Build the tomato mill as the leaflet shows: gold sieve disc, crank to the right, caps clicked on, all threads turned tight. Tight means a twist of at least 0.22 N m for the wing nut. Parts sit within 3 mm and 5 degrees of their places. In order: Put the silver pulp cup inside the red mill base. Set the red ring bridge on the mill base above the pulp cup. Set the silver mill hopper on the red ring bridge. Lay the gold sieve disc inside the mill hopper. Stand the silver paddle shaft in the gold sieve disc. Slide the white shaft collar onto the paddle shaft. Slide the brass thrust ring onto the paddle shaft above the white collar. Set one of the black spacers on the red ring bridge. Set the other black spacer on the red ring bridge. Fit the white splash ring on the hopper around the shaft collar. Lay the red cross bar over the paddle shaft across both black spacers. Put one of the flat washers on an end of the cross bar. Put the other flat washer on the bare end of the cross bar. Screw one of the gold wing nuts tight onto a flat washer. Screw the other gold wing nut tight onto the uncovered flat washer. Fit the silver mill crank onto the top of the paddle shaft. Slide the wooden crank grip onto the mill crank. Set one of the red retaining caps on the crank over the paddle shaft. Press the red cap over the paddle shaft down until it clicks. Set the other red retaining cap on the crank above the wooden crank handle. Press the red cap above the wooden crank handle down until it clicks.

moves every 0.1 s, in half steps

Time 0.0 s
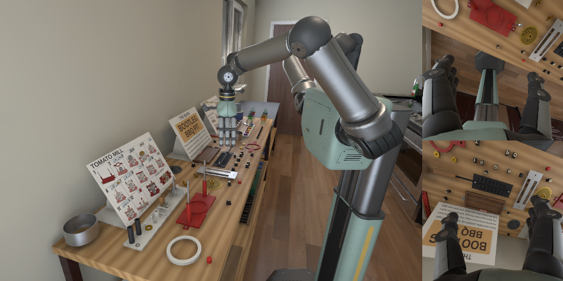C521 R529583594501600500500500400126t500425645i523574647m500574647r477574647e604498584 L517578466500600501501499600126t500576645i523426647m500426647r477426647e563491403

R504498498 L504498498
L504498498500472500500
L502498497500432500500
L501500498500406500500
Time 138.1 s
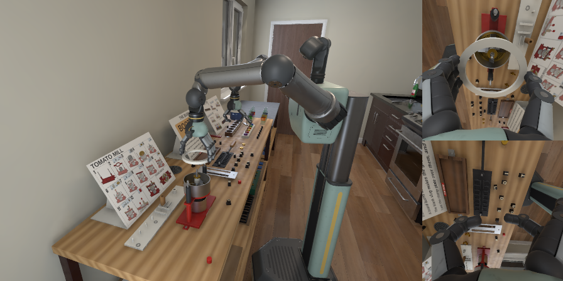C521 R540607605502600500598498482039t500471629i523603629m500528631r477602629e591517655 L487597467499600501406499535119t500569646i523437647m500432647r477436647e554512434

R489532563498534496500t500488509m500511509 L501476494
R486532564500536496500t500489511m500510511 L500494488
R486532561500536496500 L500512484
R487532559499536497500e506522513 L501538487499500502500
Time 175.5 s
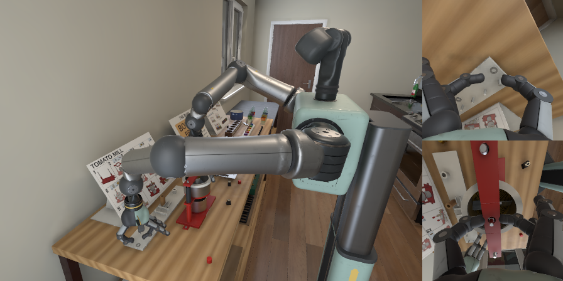C521 R488621463503600504594499466022t500478629i523578645m500518630r477577645e533519511 L435659412499600499409499458026t500523629i523397629m500479630r477398629e480553363

R503506502
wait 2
R503498502t500512494m500481489
R503492502
R503490502
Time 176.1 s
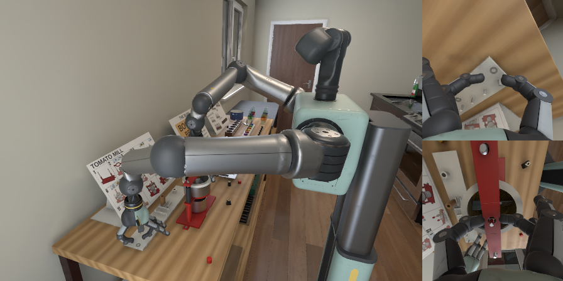C521 R488621463503600504594499466022t500478629i523578645m500518630r477577645e533519512 L435659412499600499409499458026t500523629i523397629m500479630r477398629e480553363

R502492501
hold
hold
hold
hold
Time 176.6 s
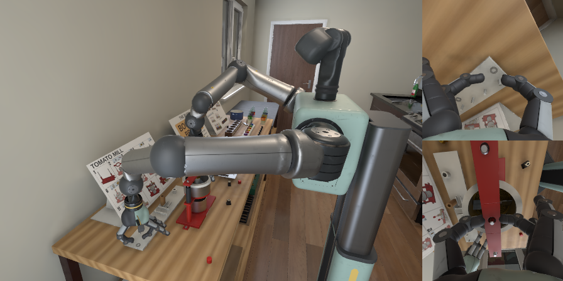C521 R488620463503600504594499466022t500478629i523578645m500518630r477577645e533519512 L435659412499600499409499458026t500523629i523397629m500479630r477398629e480553363

R502500501497500501500
R504502500e501500503
R504502500
R503504502
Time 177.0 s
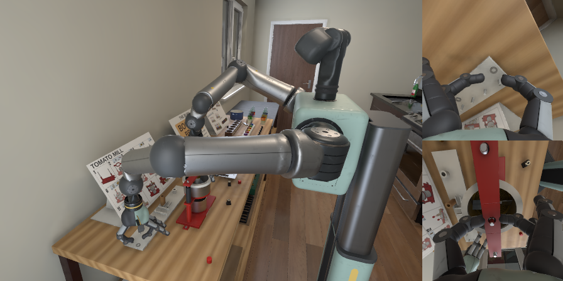C521 R488621463503600503594498466022t500478629i523578645m500518630r477577645e533519512 L435659412499600499409499458026t500523629i523397629m500479630r477398629e480553363

R503506502
hold
hold
hold
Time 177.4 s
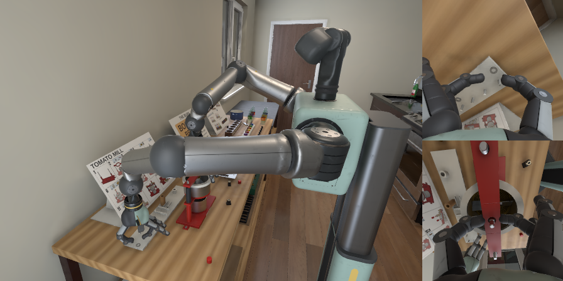C521 R488622463503600503594498466022t500478629i523578645m500518630r477577645e533519512 L435659412499600499409499458026t500523629i523397629m500479630r477398629e480553363

R502506501 L503510499503498499500
R502512501 L502522501504498500500
R502510501 L503524502
L503520502
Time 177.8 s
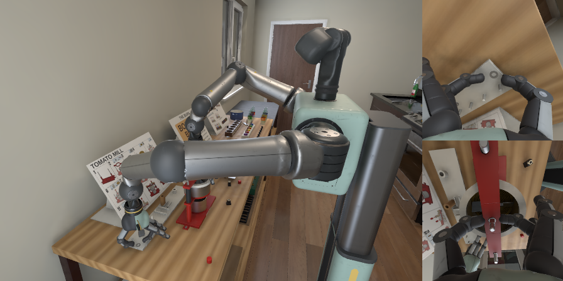C521 R487624463503600503594498466022t500478628i523578645m500518630r477577645e532521512 L435664412499600501410500457026t500523629i523397629m500479630r477398629e480556363

L503510502
hold
L503498499
hold
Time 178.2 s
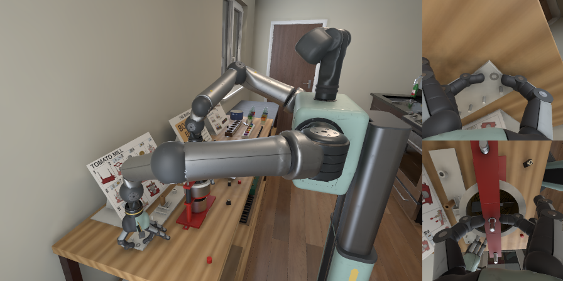C521 R488624463503600503594498466022t500478628i523578645m500518630r477577645e532521512 L435665412499600501410500457026t500523629i523397629m500479630r477398629e480557363

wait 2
Rt500506497m500490495 Lt500496500m500503500
Rt500500501m500499500 Lt500495500m500504500
Rt500499500m500500501 Lm500504500
Rt500499500m500501500 Lt500496500m500504500
Rt500499500 Lm500504500
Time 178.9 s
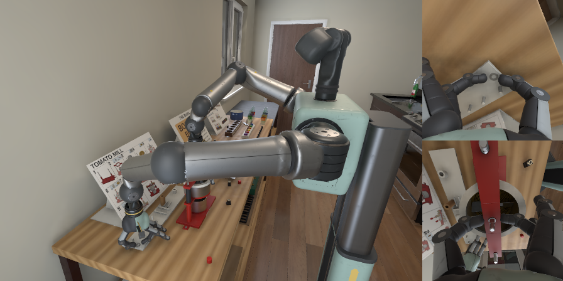C521 R488624463503600503594498466026t500477629i523578645m500520631r477577645e532521512 L435665412499600501410500457017t500518629i523397629m500484630r477398629e480557363

Rt500499499 Lt500497500m500504500
Rt500495500i500502499m500504500r500502499 Lt500497500m500504500
Rt500490501i500513493m500510499r500512493 Lt500497500m500504500
Rt500492501i500516491m500509500r500514492 Lt500496500m500504500
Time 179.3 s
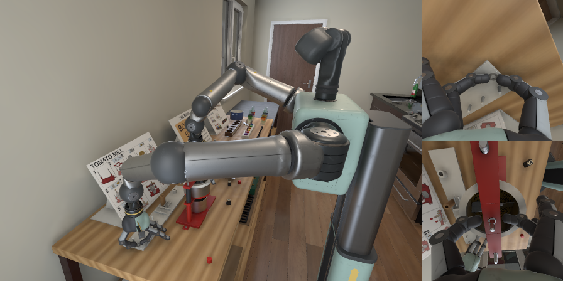C521 R488624463503600503594498466037t500471629i523585642m500526630r477583642e532521512 L435665412499600501410500457009t500515629i523397629m500488630r477398629e480557363

Rt500497500i500518488m500505500r500518489 Lt500496500m500504500
Ri500512491r500514491 Lt500501500m500501500
Ri500509493r500510492 Lt500499498i500503502m500504497r500502502
Rr500506495 Lt500497497i500506505m500507495r500506505
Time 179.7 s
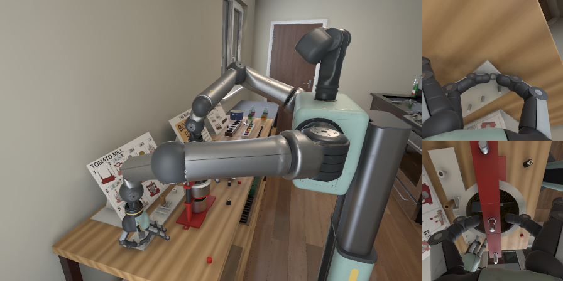C521 R488624463503600503594498466042t500470628i523601631m500529630r477600631e532521512 L435665412499600501410500457009t500515629i523399630m500489630r477398630e480557363

Lt500496497i500506505m500508495
L502496501t500495497i500506505m500508496r500506505
R504496500 L503490502i500506505r500506505
R503484502 L503478502i500507505r500507505
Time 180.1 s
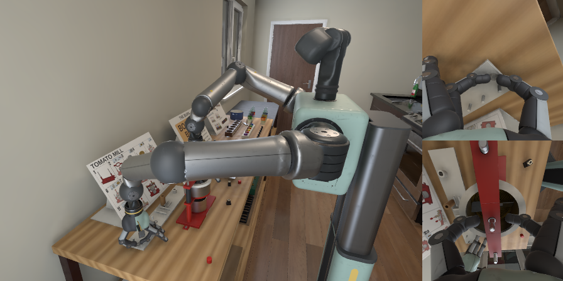C521 R488624463503600503594498466041t500470629i523602630m500529630r477602629e532521512 L435664412499600501410500457009t500515629i523406636m500489630r477406636e480556363

R503466502 L503462499i500507504r500507505
R504446514498494499500i500500499 L503440502i500507504r500507504e501462498
R503432532498482496500 L503416502i500507504r500506504
R502444557497472494500i500501499 L505400503500504500500i500507504r500505503
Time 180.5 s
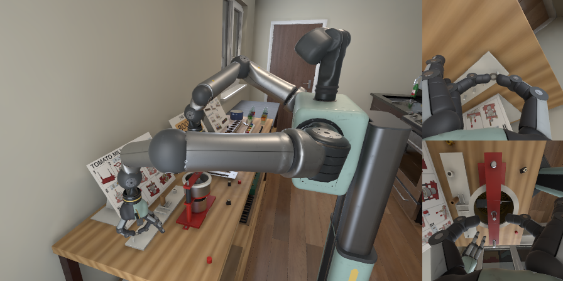C521 R487612468504600502597496475041t500470629i523601630m500529630r477602629e536515514 L435649412499600501409499458009t500515629i523415641m500489630r477414641e481548361

R501476582497468494500 L509394508498512499500i500507504r500505502
R499504597498468492500e520494530 L512394516498518499500i500506503r500502501
R496518599498468492500e512500523 L518398524501520498500r500503501
R497524597498468492500 L528404532501520498500i500503501r500504502e512436519
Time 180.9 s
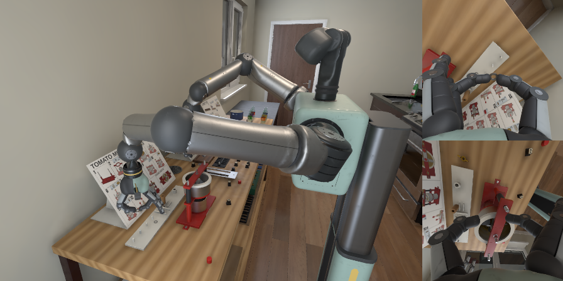C521 R487613489510599502599490500041t500470629i523603629m500529630r477602629e541512521 L438626416499600502404500470009t500515629i523421645m500489630r477418643e483536359

R499526597501466491500 L536408542498520499500e516430532
R499526597502466492500e496520514 L547422555498520499500e518436541
R499526597501468494500e493528517 L554436566500520500500e518444545
R500534595501468491500e490530513 L559452574500520500500e512460546
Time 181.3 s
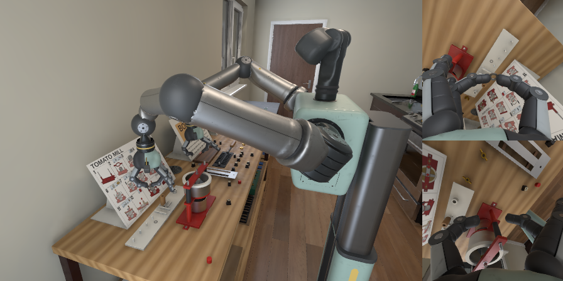C521 R486619510516599505596484525041t500470629i523603629m500529630r477602629e542516526 L448611429499600501401499486009t500515629i523423645m500489630r477421645e487521365

R499540590502466492500e484540512 L564468577500520500500e508478551
R499552582504466493500e480544507 L567482580500520500500e505488556
R497562572504466493500e476552502 L567494580501518498500e504494560
R500572560504466493500e471566502 L569502581501520498500
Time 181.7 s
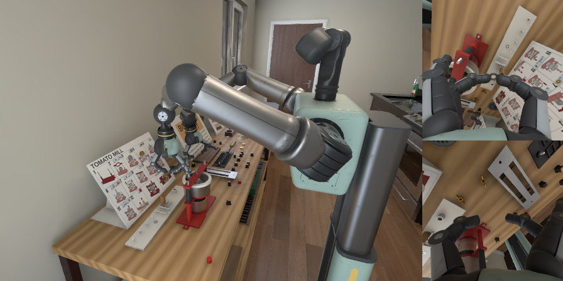C521 R485632528520597511585477548041t500470629i523603629m500529630r477602629e539525528 L463608447500600501400500501009t500515629i523423645m500489630r477421645e489517376

R501584547504468493500e472574500 L569506581500520500500
R501588531506472494500e472574493 L569508581500520500500
R502586517505476496500e476576493 L567510580501520498500
R501572505503484499500e482564494 L565510579501520498500
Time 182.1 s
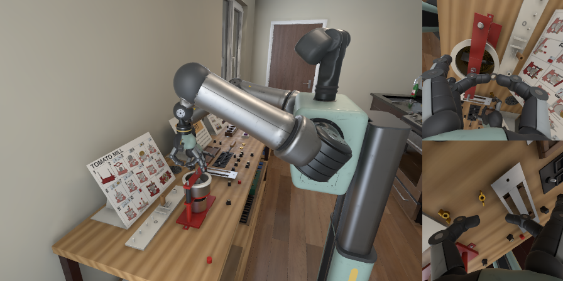C521 R485651534522596518572472563041t500470629i523603629m500529630r477602629e534540528 L477610465501600501401500516009t500515629i523423645m500489630r477421645e491517391

R502552501 L567510580502520501500
R501530498 L566508578502520501500
R504512498 L564508574502518501500
L551510560500514500500
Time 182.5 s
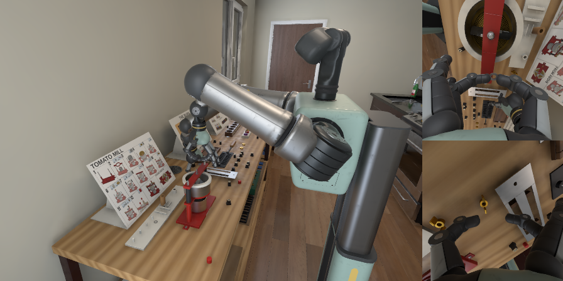C521 R485657534521596518572472564041t500470629i523603629m500529630r477602629e533546528 L491612482500600501405500530009t500515629i523423645m500489630r477421645e496518407

R502496497500500500500 L536514542500510500500
L518510520503506499500
L507504504
hold
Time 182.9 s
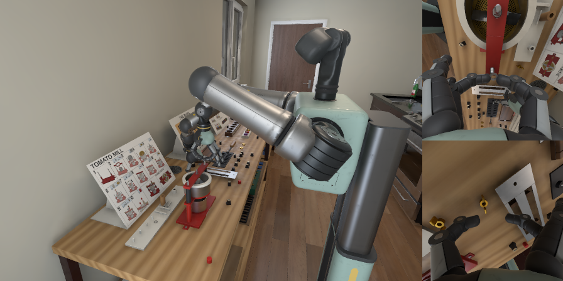C521 R485657534521596518572472564041t500470629i523603629m500529630r477602629e533546528 L495614487501600502406500534009t500515629i523423645m500489630r477421645e498520413

hold
hold
hold
hold
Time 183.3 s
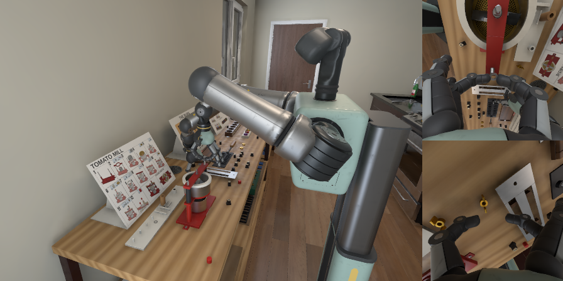C521 R485657534521596518572472564041t500470629i523603629m500529630r477602629e533546528 L495614487501600502406500534009t500515629i523423645m500489630r477421645e498520413

R500498496 L500500493499500502500
hold
L501498494500500500500
L502498497
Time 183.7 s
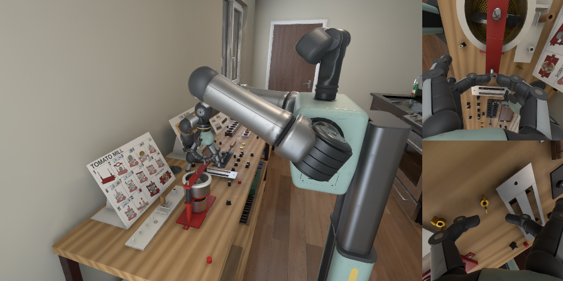C521 R485657534521596518572472564041t500470629i523603629m500529630r477602629e533546528 L495614486500600501406500534009t500515629i523423645m500489630r477421645e498520413

hold
hold
L506500497
L508500498
L506504497499502502500
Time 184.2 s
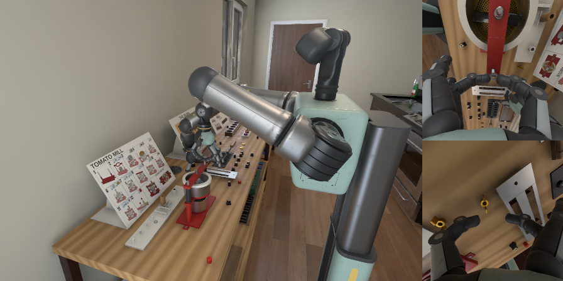C521 R485657534521596518572472564041t500470629i523603629m500529630r477602629e533546528 L495615486500600501406500534009t500515629i523423645m500489630r477421645e498520413

L502506497
L502508497500500500500
L502508497
hold
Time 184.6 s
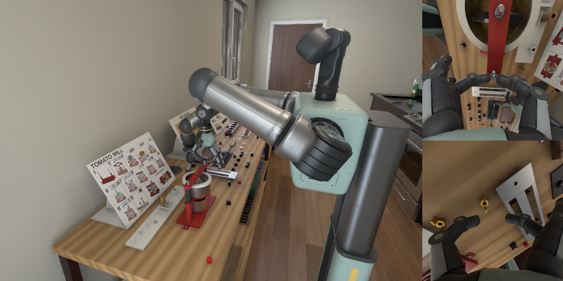C521 R485657534521596518572472564041t500470629i523603629m500529630r477602629e533546528 L496617486500600501406500534009t500515629i523423645m500489630r477421645e498521414

hold
hold
L502506497
L501516498
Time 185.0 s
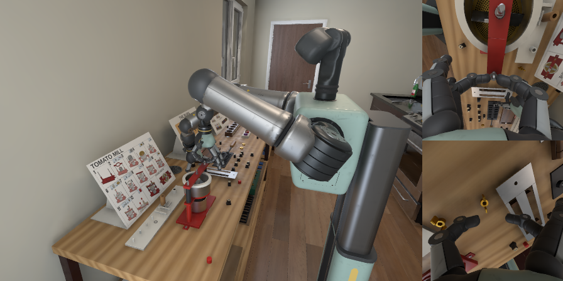C521 R485657534521596518572472564041t500470629i523603629m500529630r477602629e533546528 L496618486500600501406499534009t500515629i523423645m500489630r477421645e498522414

L501518498
L502514497
hold
L502502497
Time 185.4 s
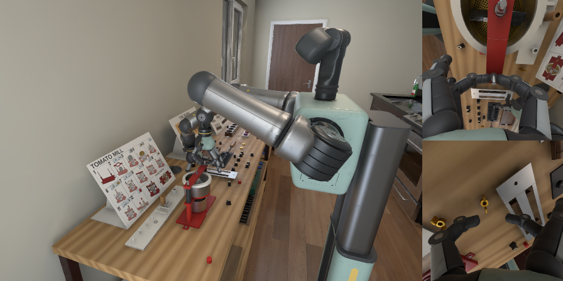C521 R485657534521596518572472564041t500470629i523603629m500529630r477602629e533546528 L496620486500600501406499534009t500515629i523423645m500489630r477421645e497524414

hold
hold
Rt500502500m500498500 L502500497t500496499m500506497r500501500
R501502498t500506500m500495500e496514495 Lt500499499m500502499
Rt500509500m500492500e497520498 Lt500501500m500499500r500499500
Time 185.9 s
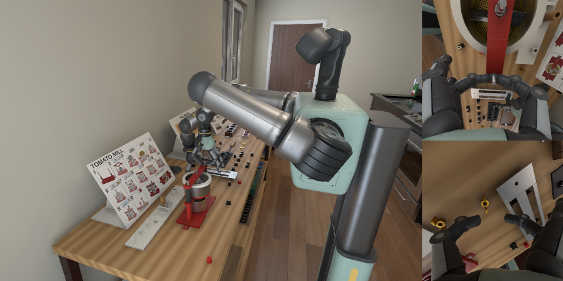C521 R485658534521596518572472564036t500473629i523603629m500526630r477602629e532547528 L496620486500600501406499534009t500516629i523423645m500489630r477422645e497524414

R502502497t500511500m500490500 Lr500499500
R502504497t500509500m500493500 Lt500502500m500498500
R502504497t500498499i500499501m500498499r500499501 L500496496
Rt500495500i500499500m500499500r500501500 L499478495500502500500t500504501m500496501
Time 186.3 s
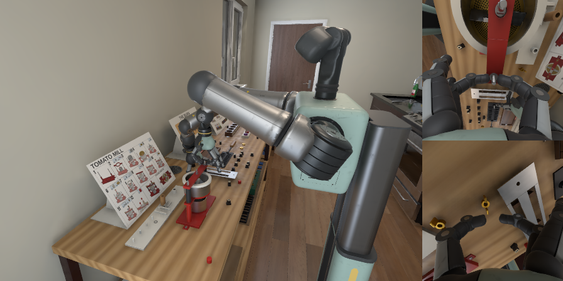C521 R485659534521596518572472564022t500479629i523602629m500519630r477602629e532548528 L495620486500600501406500535012t500517628i523423645m500488630r477421645e497523414

R501502498t500498500i500499500m500497500 L493460489500508500500t500507500i500492496m500492500r500492496
R501502498t500504500i500501499 L471464467501518498500i500484491m500492500r500487492
R500502496t500506500 L444474445501526498500t500504500i500483490m500494500r500483489
Rt500502499i500501500 L429484431500530500500i500484489r500485489
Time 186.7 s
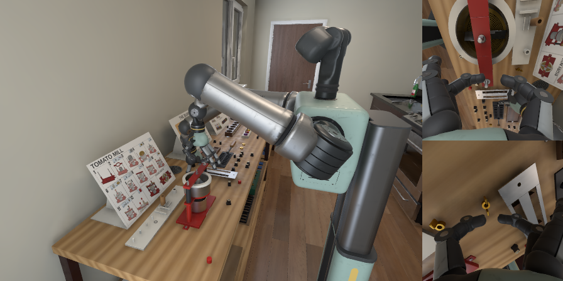C521 R485660534521596518572472564018t500480629i523603629m500516630r477602630e532549528 L489613480500600501411500546025t500522628i523410638m500480630r477409638e496518407

Rt500503498i500497503m500496498r500499501 L425488429500534500500r500489492e492482449
R504498498t500502500i500499501m500499500r500501499 L425490429500534500500i500493494r500494495
Rt500501500m500499500r500501499 L426490432500534500500i500496497r500497497
Rt500502499i500498502m500496499r500499501 L428494433500532500500r500499499
